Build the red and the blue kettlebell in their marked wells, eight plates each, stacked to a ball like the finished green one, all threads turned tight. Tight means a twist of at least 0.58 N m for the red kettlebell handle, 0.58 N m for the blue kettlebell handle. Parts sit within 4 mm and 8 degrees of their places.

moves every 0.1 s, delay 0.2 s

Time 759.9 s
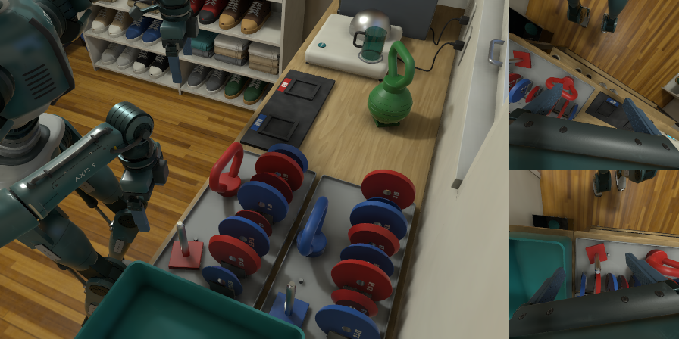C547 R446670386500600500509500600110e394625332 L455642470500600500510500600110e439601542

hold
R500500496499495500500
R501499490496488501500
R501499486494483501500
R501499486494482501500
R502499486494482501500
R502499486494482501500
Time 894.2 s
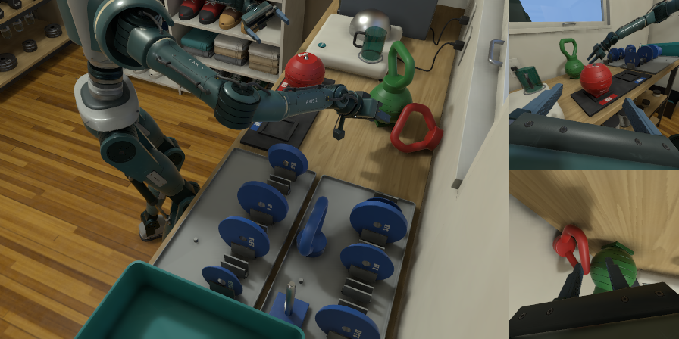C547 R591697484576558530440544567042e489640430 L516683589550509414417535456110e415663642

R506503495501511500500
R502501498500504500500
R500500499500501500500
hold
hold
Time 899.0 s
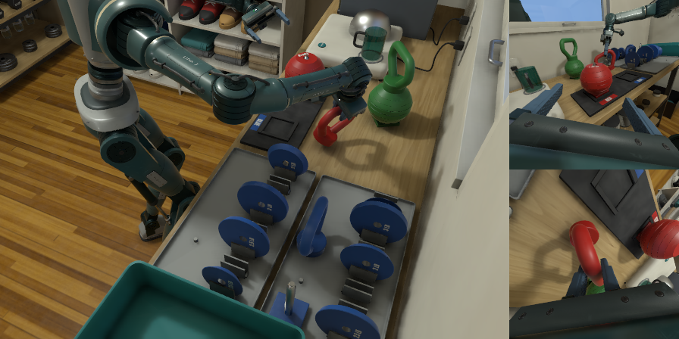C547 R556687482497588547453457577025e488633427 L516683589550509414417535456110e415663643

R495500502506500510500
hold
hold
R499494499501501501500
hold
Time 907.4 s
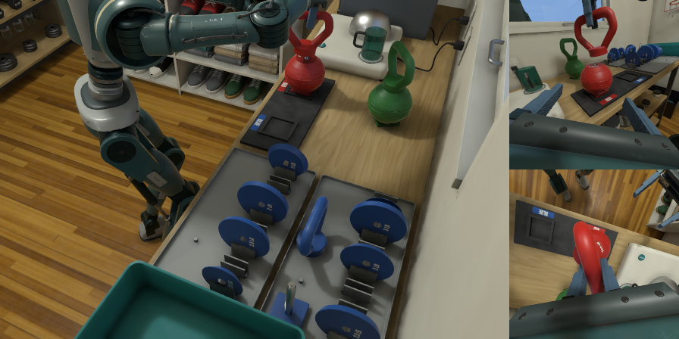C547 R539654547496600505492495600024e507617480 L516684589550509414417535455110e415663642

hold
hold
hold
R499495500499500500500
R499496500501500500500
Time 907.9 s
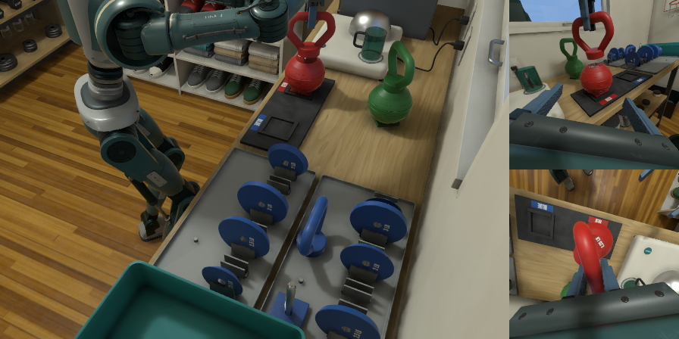C547 R540655547501600501495499600024e507617480 L516683589550509414417535456110e415663642

R498497502504500500500
R498498502506500500500
R497499503506500501500
R498499502506500501500
R498499503507500501500
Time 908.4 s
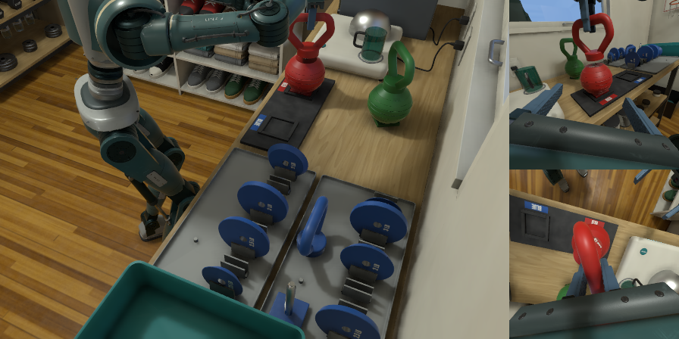C547 R540657548500600508495492600024e507619477 L516683589550509414417535456110e415663642

R498499502506500500500
R498502501
R498502500501500500500
R499499499
hold
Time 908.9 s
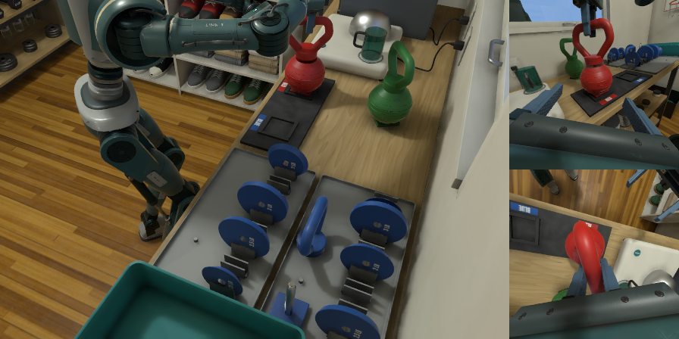C547 R540660549499599516495484599025e508622474 L516683589550509414417535456110e415663642

hold
R500497501500521500500e500498499
R502497502500543500500e499496496
R501497502500554500500
R500497502500555500500
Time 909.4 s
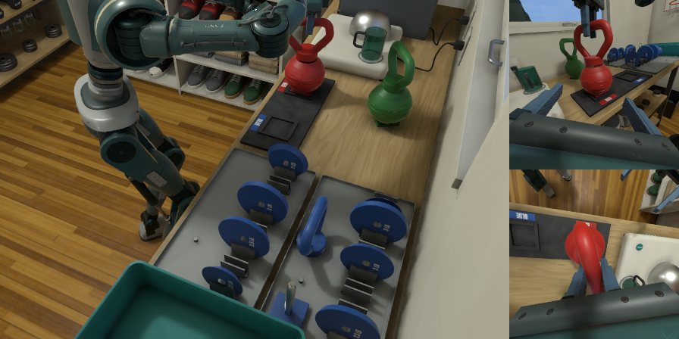C547 R540660549504599516524483596024e507622473 L516683589550509414417535456110e415663643

R500497500500555500500e500494505
R500496499500552500500
R499493500500533500500
R499490501500513500500
hold
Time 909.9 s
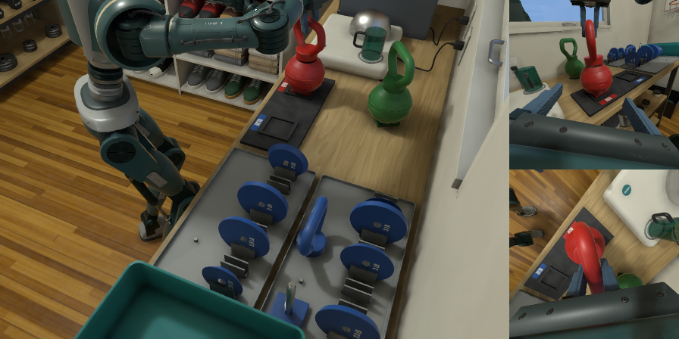C547 R541660548515599507589483542024e507620474 L516684589550509414417535456110e415663643

R499489502
hold
hold
R499494502500500499528
hold
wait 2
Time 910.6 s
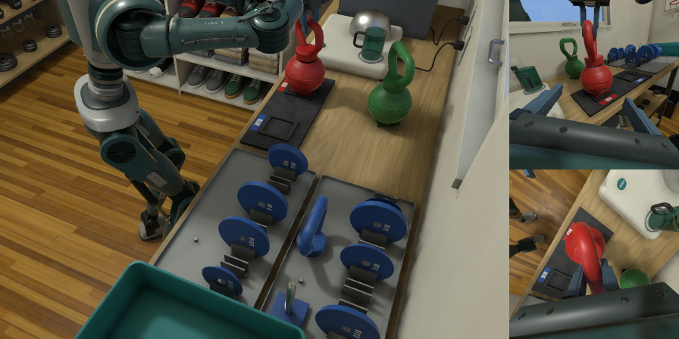C547 R541659548516598508590482541030e507619475 L516683589550509414417535456110e415663643

hold
hold
R499492500499500502500
R499477499498500504500
R496467500498500505500e498479511
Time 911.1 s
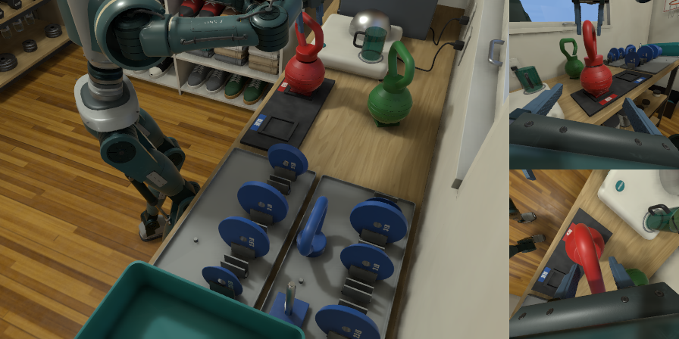C547 R541658548515599507590483541052e507619476 L516683589550509414417535456110e415663643

R489468502497500506500
R477480506496500507460
R464496511496500507460e498490510
R466516511497500505460e500499505
R482535506498500503460e502513499
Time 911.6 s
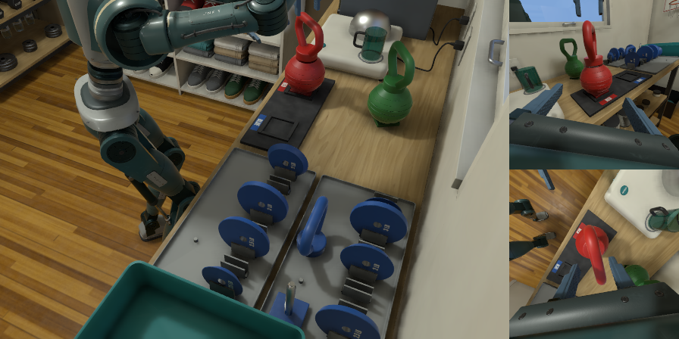C547 R534646550505600502591495541045e506611482 L516683589550509414417535456110e415663642

R497539504499498503500e503518503
R506523509500494502500e501509511
R507506512500493500500
hold
hold
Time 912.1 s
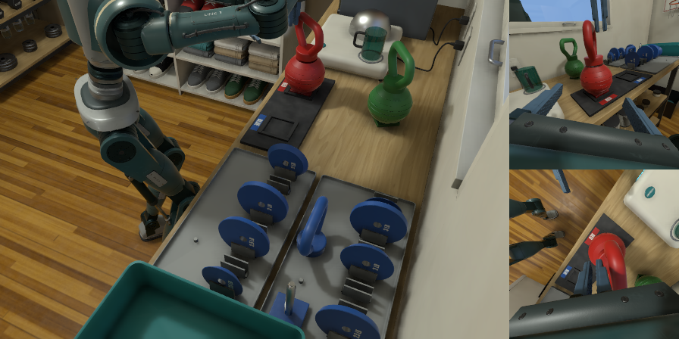C547 R528659555500600499589501546000e507615485 L516683589550509414417535456110e415663642

hold
R500500500
R506500505500498500500
R517500513500494500500
R531501515500492500500
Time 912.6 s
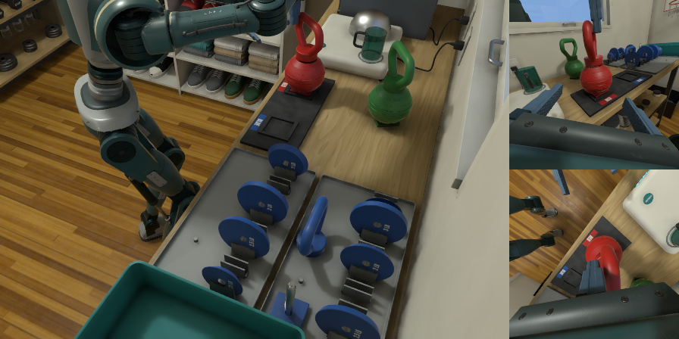C547 R529658556500600499588500548000e507615486 L516683589550509414417535456110e415663642

R543502509500491500500
R546502493500490500500
R542501474501490500500
R529500458501491500500
R511501448500491500500e509499450
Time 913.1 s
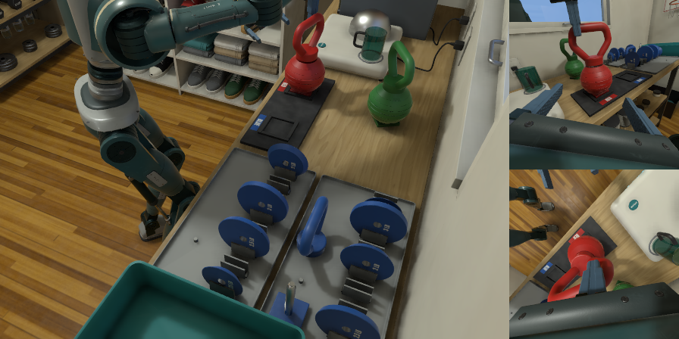C547 R547659558500600499579501561000e505615497 L516683589550509414418535455110e415663643

R489502450500491500500
R468500460500491500500
R454501478500491500500
R448501500500490500500
R453500522499490501500
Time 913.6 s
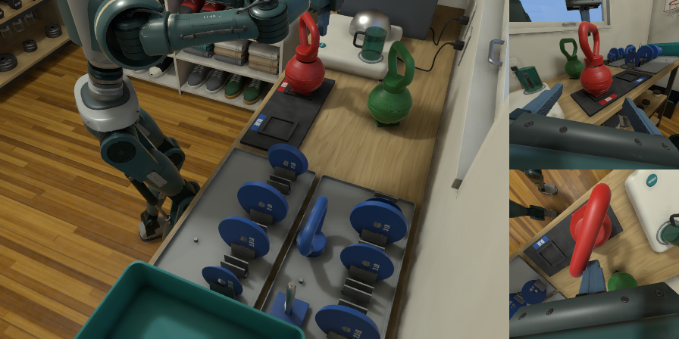C547 R544659535500600499568500573000e507617469 L516683589550509414417535456110e415663642

R465500540499490501500
R486501550500491501500e501496543
R509501552500491501500
R529501542500491500500
R544502526500490500500
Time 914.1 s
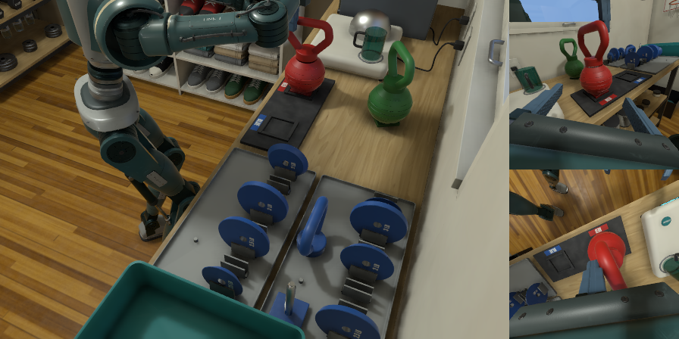C547 R528658551500600499555501584000e507616484 L516683589550509414418535456110e415663642

R551501503501490500500
R548500481501491500500
R536500463500491499500
R518502450500491499500e509499456
R496501449500491499500
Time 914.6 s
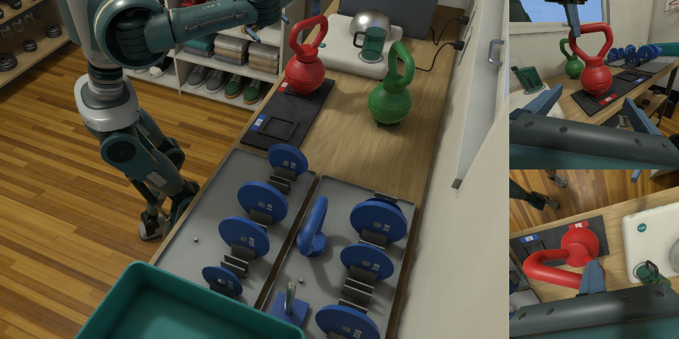C547 R549659555500600499539501592000e505616495 L516683589550509414418535455110e415663643

R474501454500491500500
R458502471500490501500
R450501493500491501500
R451500515499491501500
R460501535499490500500e501496519
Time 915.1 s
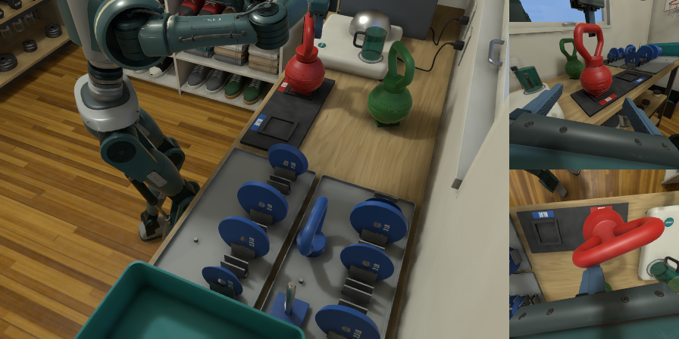C547 R540659535501600499523500597000e507617468 L516683589550509414417535456110e415663642

R480501547500490500500
R501500553500490501500
R522502546500491501500
R540502533500491500500
R549500510501491500500
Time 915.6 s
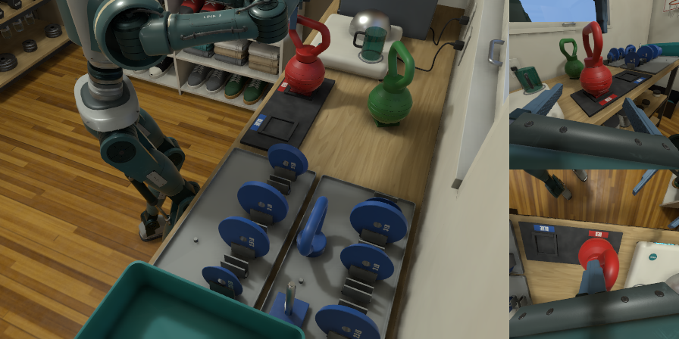C547 R529659555500600499505501600000e506616487 L516683589550509414417535456110e415663642

R550500488501491500500
R541501468500491499500
R525501453500491499500e507498464
R503500449500490500500
R482502450500491500500
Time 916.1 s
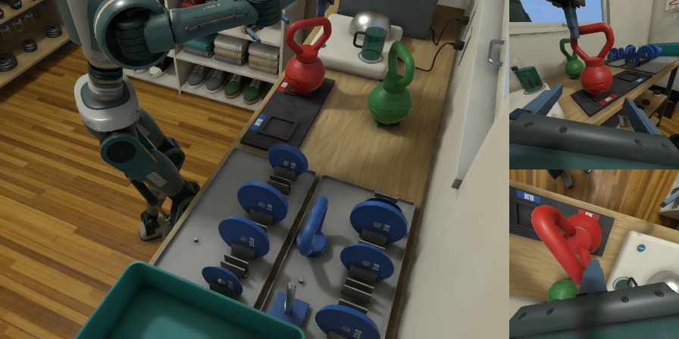C547 R551659552500600499488501599000e506615491 L516683589550509414418535455110e415663643

R463501466500491500500
R450500485500491500500
R448500508500490501500
R457501528499490501500
R475500543499491501500e502496535
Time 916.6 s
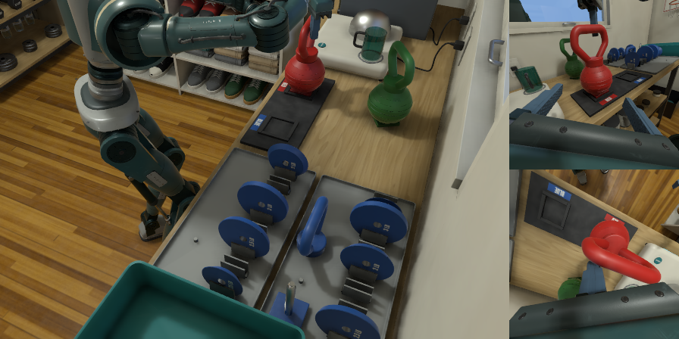C547 R536659535501600499472501596000e507618468 L516683589550509414417535456110e415663642

R492502553500490501500e500494548
R515502549500490500500
R536501538500491500500
R547500518501491500500
R551502496500491500500
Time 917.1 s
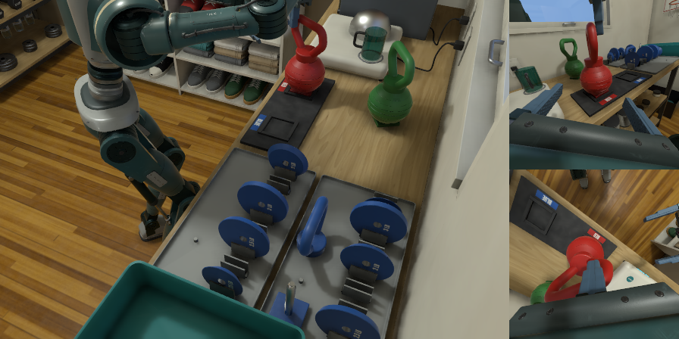C547 R532660557500600498455501589000e506616491 L516683589550509414417535456110e415663643

R544501474500491499500
R531500457501491499500
R511501448500491500500e509502449
R489502448500491500500e507500436
R472500460500490500500e502502440
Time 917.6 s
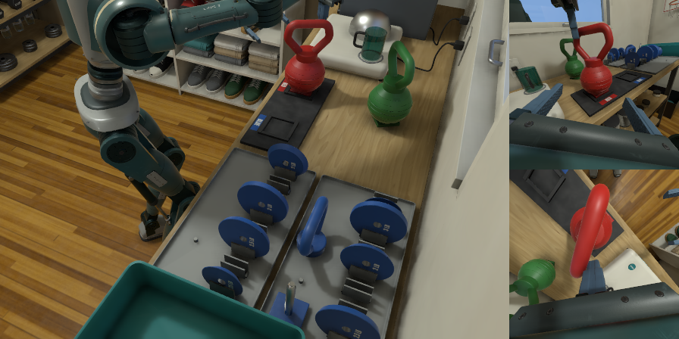C547 R552660548500600499441501581000e507616487 L516683589550509414418535455110e415663643

R466500475500490500500e499504456
R469501490500491500500e498502474
R476500498500491501500
R485489503499493501516
R494469507500496500500
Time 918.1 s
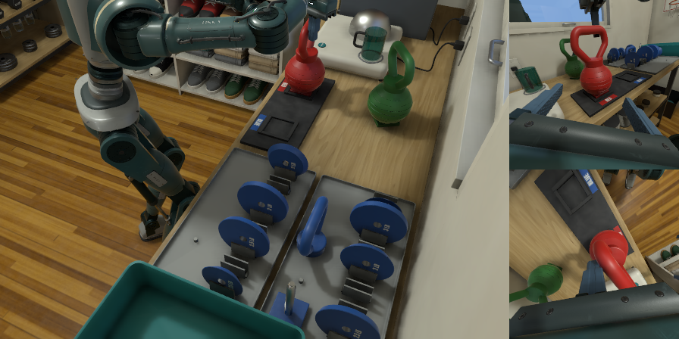C547 R539660534501600499428501569000e507617467 L516683589550509414417535456110e415663642

R503464520500499500540
R509477538500500500538
R510494539
R506500521
hold
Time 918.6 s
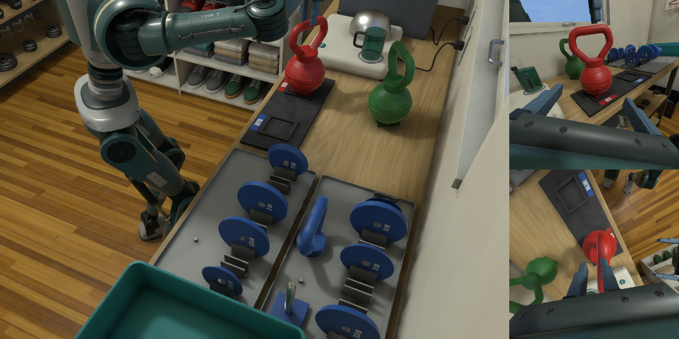C547 R539649545500600499424501565032e506612481 L516683589550509414418535456110e415663643

hold
hold
R501503501500507500500
R502508500501514500500
R502515499501515500500
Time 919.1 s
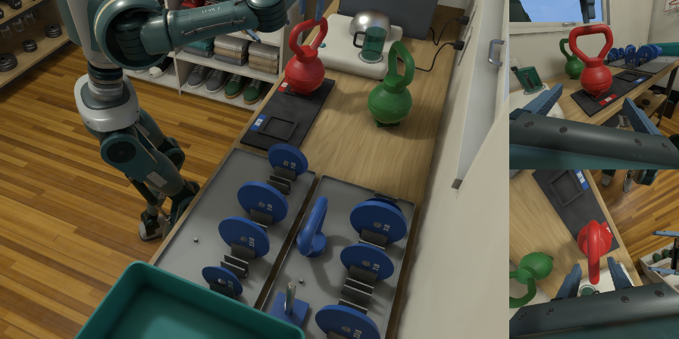C547 R540649548500600499425501566047e506612483 L516683589550509414417535456110e415663643

R502521499501511500500
R501526500500506500500e501510494
R500525500
R500516500
R500506500501500500500
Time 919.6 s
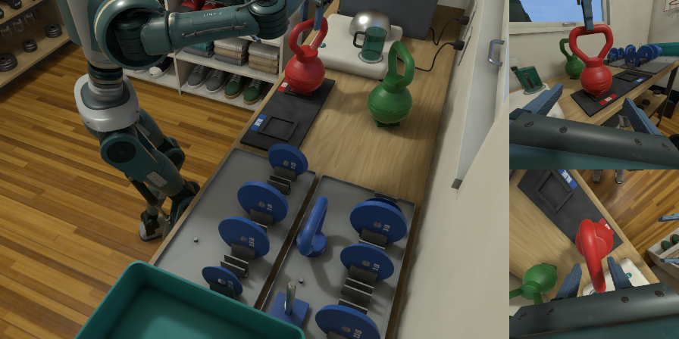C547 R540659547500600500440500580047e507616481 L516683589550509414417535456110e415663642

hold
R500499500500500501460
R500500500500500501460
R500500500500500500460
R500500500500500500464
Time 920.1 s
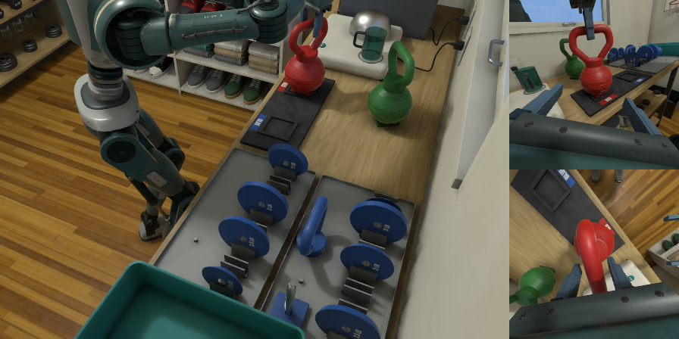C547 R540662547499600500440499580041e507617481 L516683589550509414417535456110e415663642

hold
hold
R501500499500502500500
R501500499500514500500
R501500499500527500500
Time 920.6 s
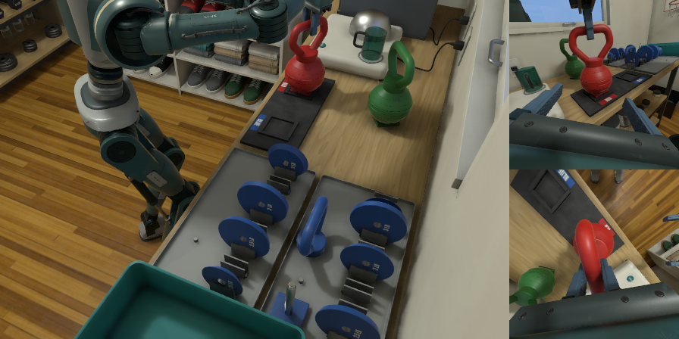C547 R540662548499600500440499580024e507618481 L516683589550509414417535456110e415663642

R501500499500533500500
R501500499500534500500e500496500
R500500499500538500500
R500500500500542500500
R500500500500540500500
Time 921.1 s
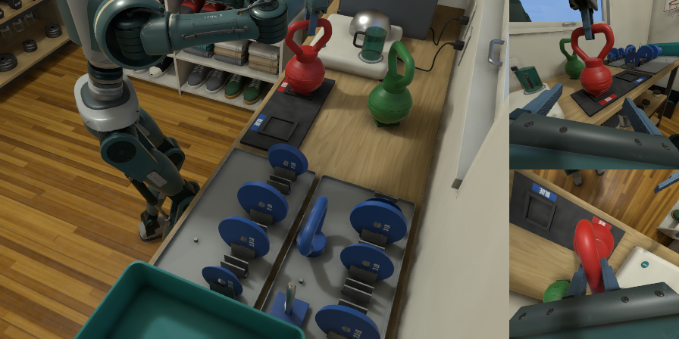C547 R540662547500600501486499599024e507617480 L516683589550509414417535456110e415663643

R500500500500533500500
R500500500500521501500
hold
R501500500500505500500
hold
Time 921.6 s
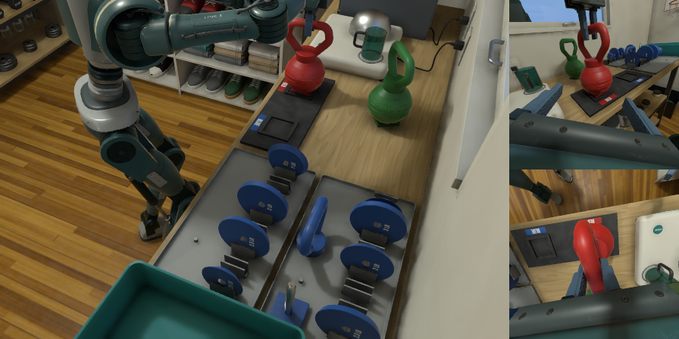C547 R540662547500600501536499593025e507617480 L516683589550509414417535456110e415663643

R501500500499504500522 L497500499
L483500492
R500498500500503500500 L468500484
R499490500 L459500479
R499480500 L461500480
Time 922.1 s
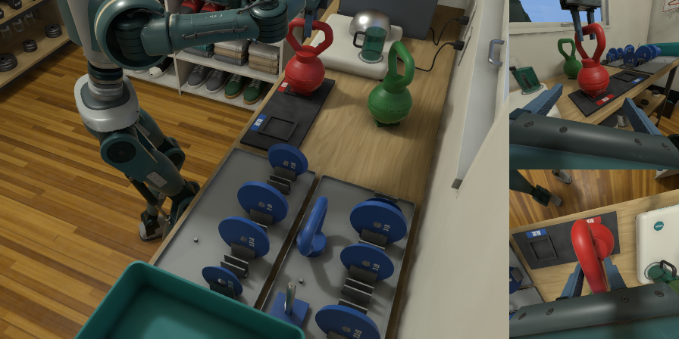C547 R541662547500600500539500592046e507617480 L509683586550509414418535455110e409663645

R500469501 L475500488
R500463501e496479505
R500464500
R500470500
R499483500
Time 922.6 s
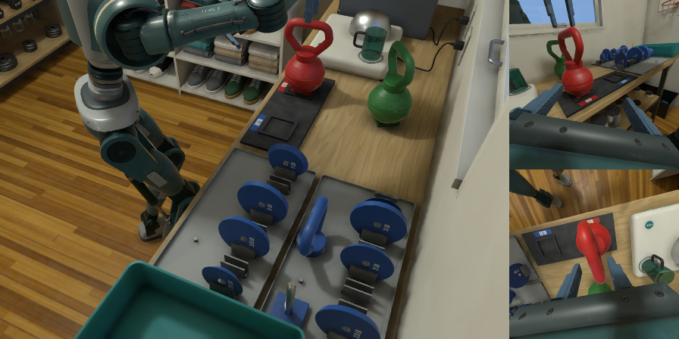C547 R541646547500600500540500592047e506609483 L499683581550509414418535455110e400663648

R500494500
hold
hold
hold
hold
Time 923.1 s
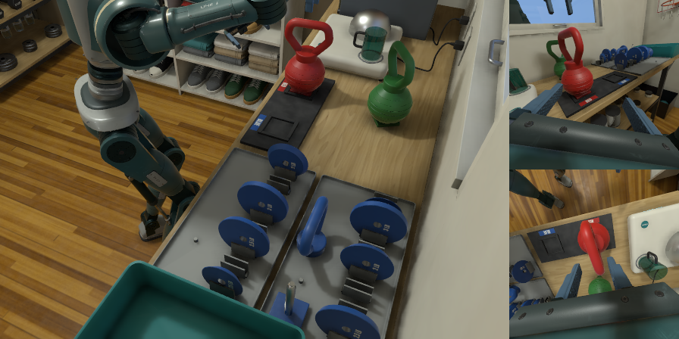C547 R540642547500600500540500592047e505607484 L499683581550509414418535456110e400663648

hold
L500500501
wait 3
B499498498
B496493494
B492486489
B489479483
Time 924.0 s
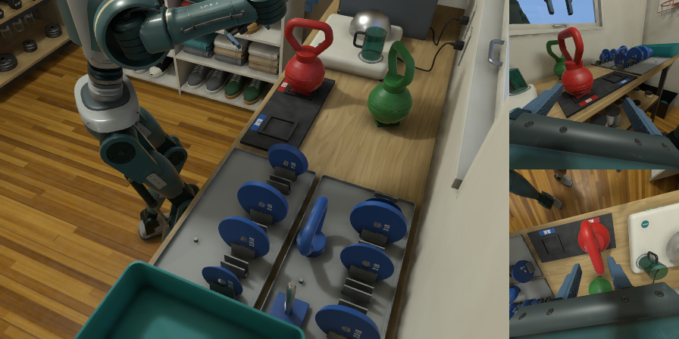C547 R540642546500600500540500592047e505607482 L499683579550509414417535456110e400663646

B485473477
B483469474
B482467472
B482467472
B482468474
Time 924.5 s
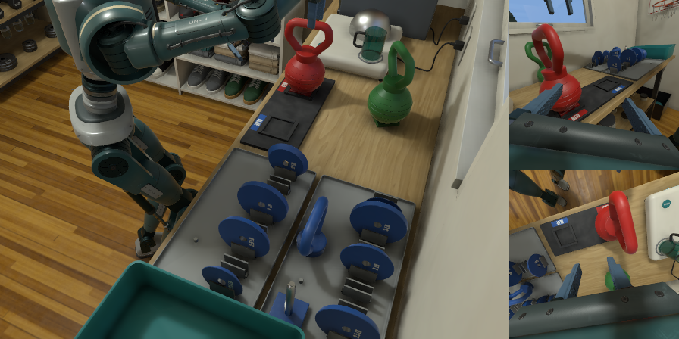C547 R540642517500600500548500588047e499607457 L501683554542509410414535463110e409663630

B484472477
B487477480
B491483485
B495490492
hold
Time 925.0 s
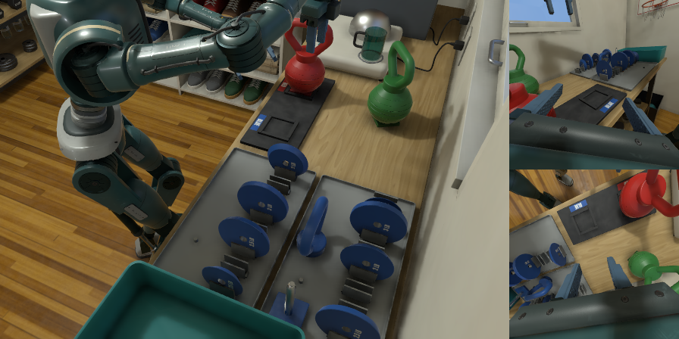C547 R537642489500600501555500584047e492607433 L501683529535509407411535470110e415663612

hold
hold
hold
hold
hold
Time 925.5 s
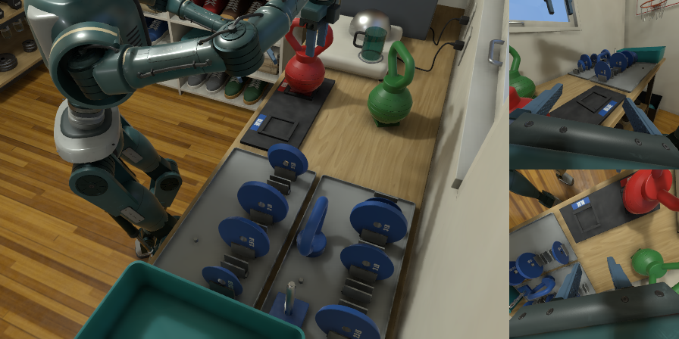C547 R537642488500600500555500584047e491607432 L502683529535509407411535470110e416663612

hold
R500507482500492500500 L493499501498494503500
R500514463500484499500 L486498502496489506500
R499517452500481499500 L481498502495487508500
R498515453500481500500 L482498502494486508500
R498514455500481500500 L482500503494486508500
